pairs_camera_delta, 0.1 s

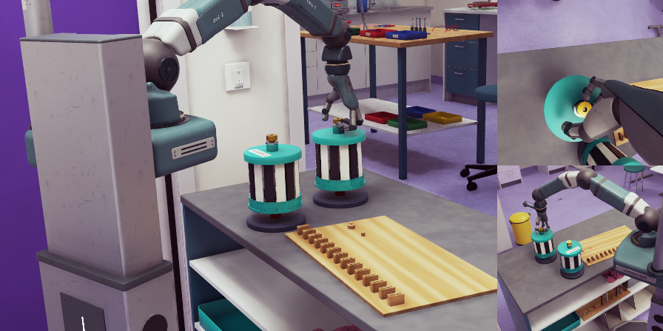R 216 -115 2010, -46 72 51, 72 65 -26, 32, tips 26 29 124, 28 78 91, 2 74 99. Base. Camera 628, -6 -97 -25

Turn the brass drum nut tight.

position x=+0 y=+0 z=+0 rotation rx=+0.0 ry=+0.1 rz=+0.0 grip=+13 thumb thumb_x=-10 thumb_y=-13 thumb_z=+0 index index_x=+0 index_y=+0 index_z=+0 middle middle_x=+1 middle_y=-1 middle_z=+0 | base forward=+0 left=+0 turn_left=+0.0
